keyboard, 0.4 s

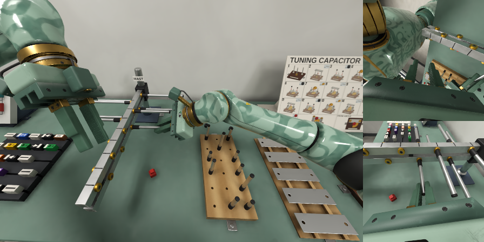R -76 319 307, -80 57 17, 3 -25 97, 9. L -157 185 149, 39 76 -52, 15 51 85, 28. Base. Head 17 43. Camera 432, 0 68 73, 100 0 0

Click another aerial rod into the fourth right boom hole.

R> a9 x9 B 0 0 -0.1
